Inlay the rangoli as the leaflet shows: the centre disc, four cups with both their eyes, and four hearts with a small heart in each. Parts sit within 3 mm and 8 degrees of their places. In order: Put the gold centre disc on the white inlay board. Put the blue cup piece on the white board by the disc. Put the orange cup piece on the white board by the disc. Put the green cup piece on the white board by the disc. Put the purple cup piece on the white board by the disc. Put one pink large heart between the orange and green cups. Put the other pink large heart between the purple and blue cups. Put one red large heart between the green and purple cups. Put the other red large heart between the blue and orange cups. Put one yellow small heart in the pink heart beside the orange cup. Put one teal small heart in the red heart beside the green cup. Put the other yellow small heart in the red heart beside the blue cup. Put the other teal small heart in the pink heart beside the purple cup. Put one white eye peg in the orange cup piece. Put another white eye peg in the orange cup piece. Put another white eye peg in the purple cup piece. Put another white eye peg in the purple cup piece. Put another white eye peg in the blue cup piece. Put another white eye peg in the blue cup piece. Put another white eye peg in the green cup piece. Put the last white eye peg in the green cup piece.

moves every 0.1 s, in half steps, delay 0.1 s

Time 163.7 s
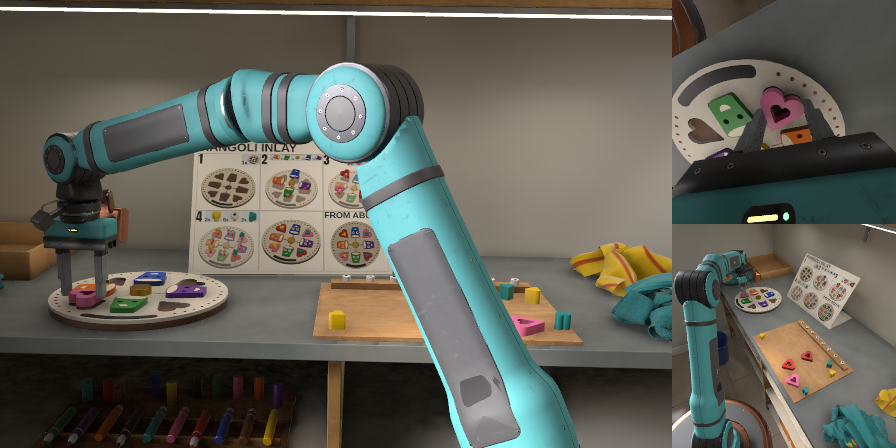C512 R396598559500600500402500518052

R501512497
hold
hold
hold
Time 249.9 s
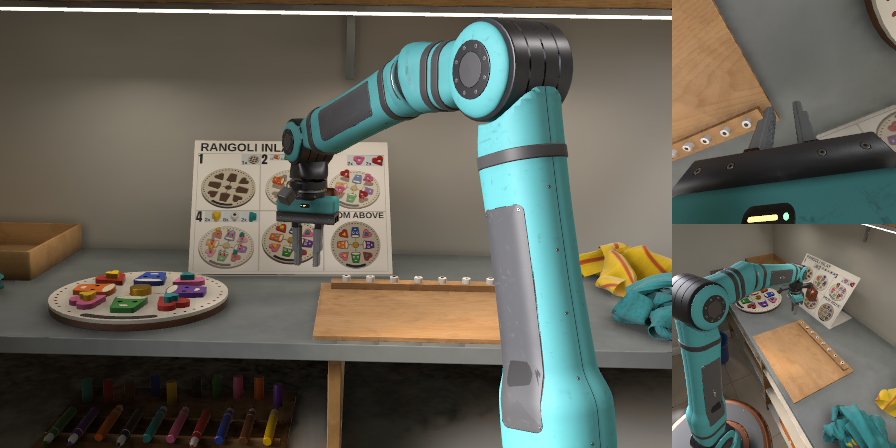C512 R492593599499600500403499523025

R577504505
R543500502
hold
R509498499500500500500
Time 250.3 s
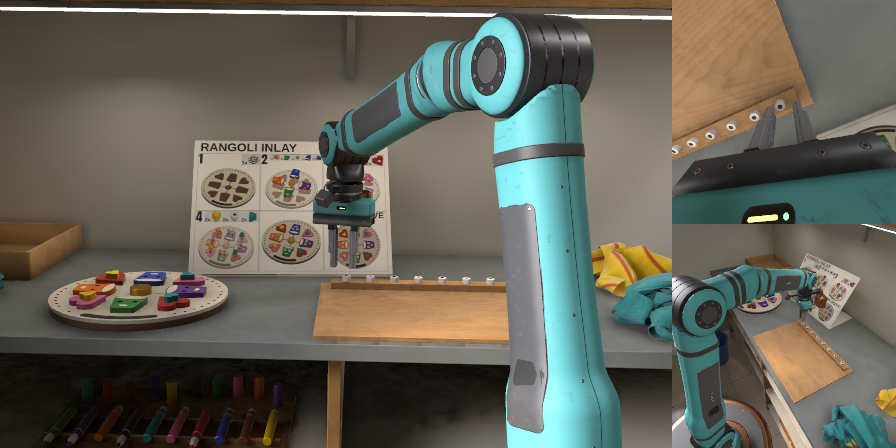C512 R507594601500600500403500524025

hold
hold
hold
hold
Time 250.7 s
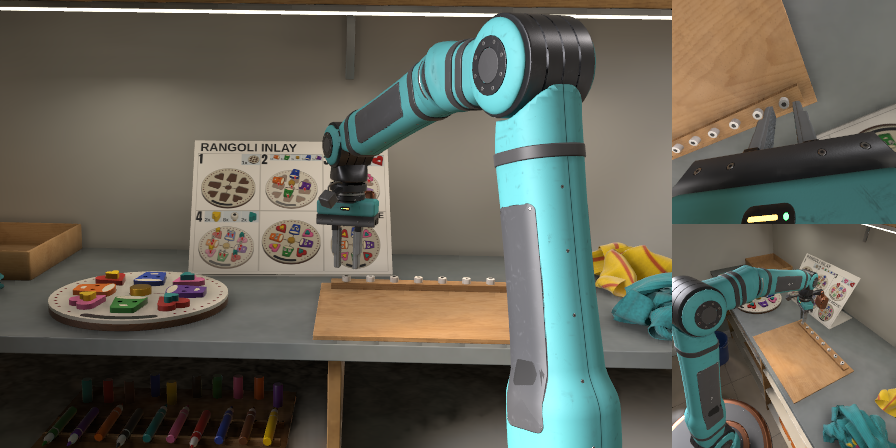C512 R508594601500600500403500524025

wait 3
R501506497
R501516497
R501524497
R501528497
R501524497
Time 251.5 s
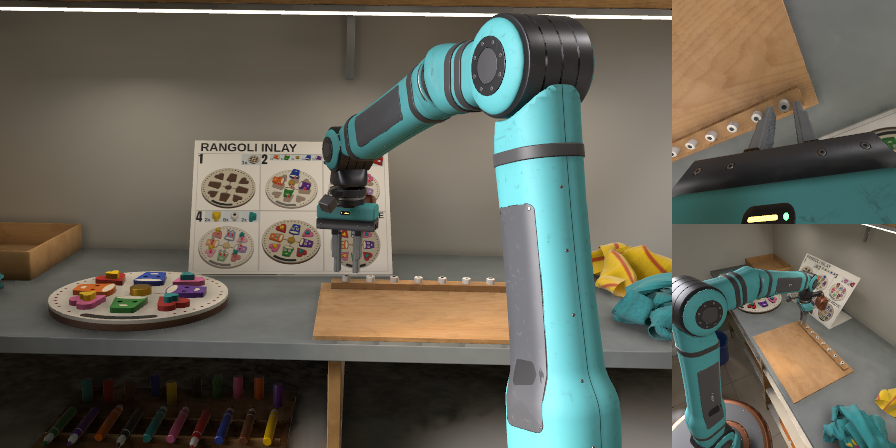C512 R508597601500600500403500524025

R501518497500500500497
hold
R501502497500500500497
hold
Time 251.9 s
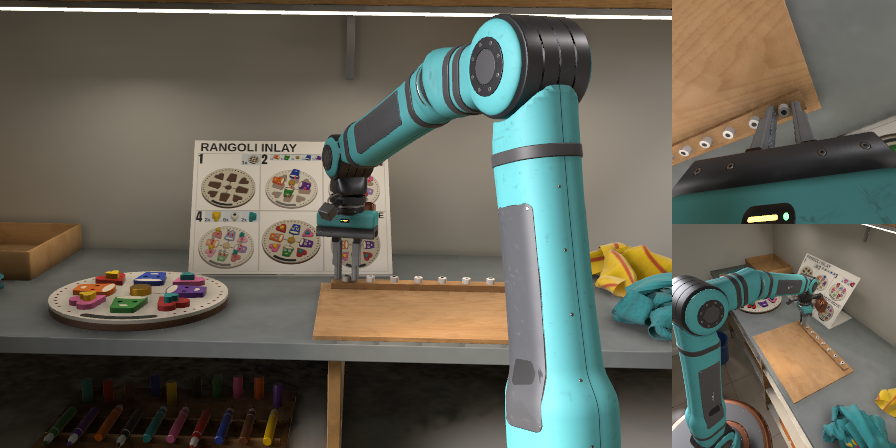C512 R508600601500600500403500524019

R501498497500500500497
hold
R499498498500500500497
hold
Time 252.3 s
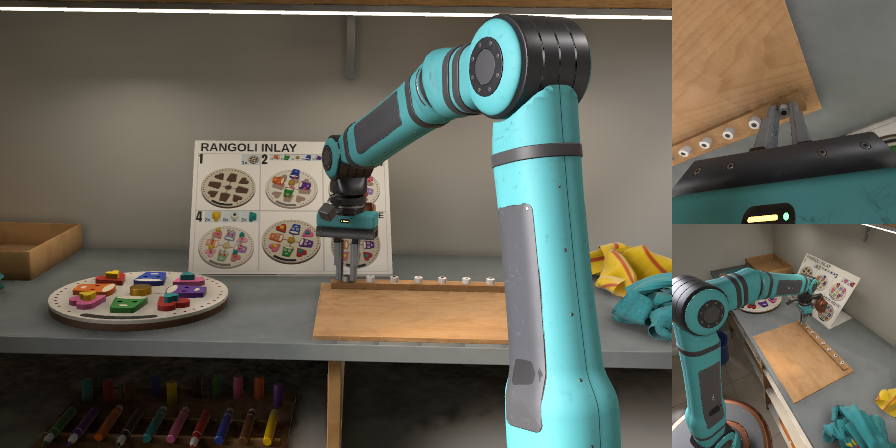C512 R508600601500600500403500524015

R501494497
R501486497
R501472497
R501456497500500500496
